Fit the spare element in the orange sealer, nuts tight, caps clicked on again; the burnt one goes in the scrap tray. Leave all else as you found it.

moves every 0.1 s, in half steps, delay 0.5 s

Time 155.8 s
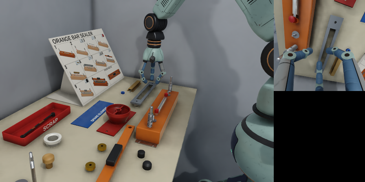C523 R524585492502600498418503558043t500471646i526514647m474515646e564463446

R470520553502488499500
R484510527501492502500
hold
R498500501
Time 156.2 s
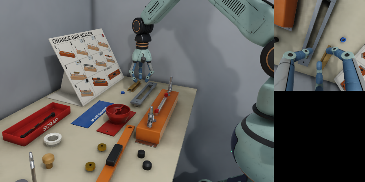C523 R513592512504600497410504543043t500471646i526514647m474515646e557480459

R500500500502500499500
R500500500
hold
hold
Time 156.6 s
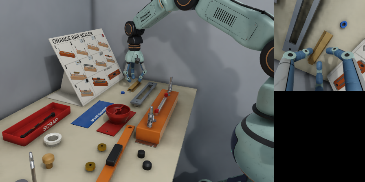C523 R506596524505600497406505533043t500471646i526514647m474515646e553495466

R503516501
R503530503500498500500
R503534503
R501530502
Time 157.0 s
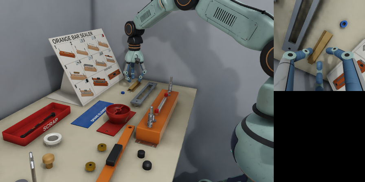C523 R506596524504600498406505533043t500471646i526514647m474515646e553495465

R500518500
hold
hold
hold
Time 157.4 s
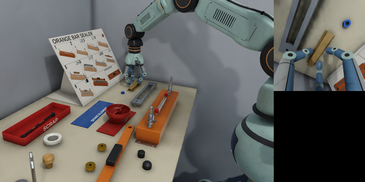C523 R506601524505600498406505532043t500471646i526514647m474515646e553497466

Rt500503501i497499501m502499501
hold
Rt500503501m502499501
Rt500503501i496498500m503498501
Rt500503501i496497500m503498500
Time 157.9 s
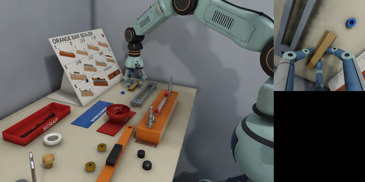C523 R506604525504600498406505532043t500471646i526514647m474515646e552499467

Rt500503501i496497499m504498500
Rt500504500i497498499m504498499
Rt500505500m504498499
Ri498499499
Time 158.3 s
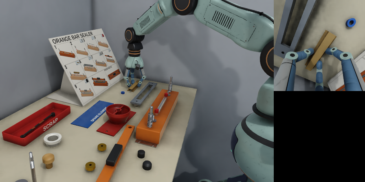C523 R506604525504600499406505532038t500474647i523514647m476514647e552499467

Rt500504500i497498499m503497499
Rt500506499i496496498m503496499
Rt500507498
Rt500508497i497495498m503495499
Rt500510496i498495499
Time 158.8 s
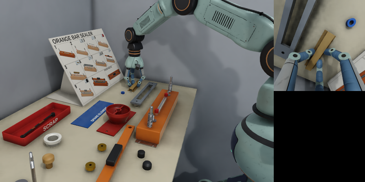C523 R506604525504600499406505532029t500478649i519512647m480512647e552499467

hold
hold
R500484500
R502468493
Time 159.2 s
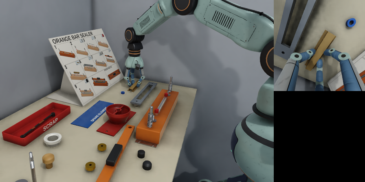C523 R506604525504600499406505532027t500479649i518511647m481512647e552499467

R510454469
R518448441
R524452424
R527458414
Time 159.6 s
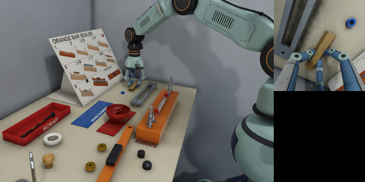C523 R506603525505600498406505532027t500480649i518512647m481512647e552499467

R528464410
R529468407
R529472407
R528476405
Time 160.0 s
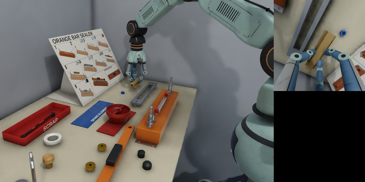C523 R509594516504600499406504532026t500480649i518512647m481512647e554487462

R528478405
R530480405
R531482407
R529484407
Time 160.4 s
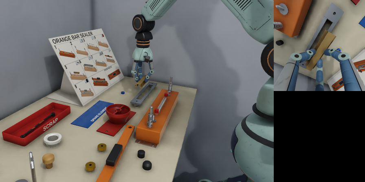C523 R516586496504600499405504532026t500480649i518512647m481512647e559470450

R530486405
R529490407
R527498412
R524508424
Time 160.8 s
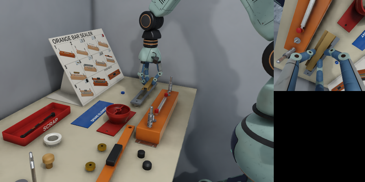C523 R522581475504600499406504533026t500480649i518512647m481512647e565457438

R516522454
R506530481
R501522496
hold
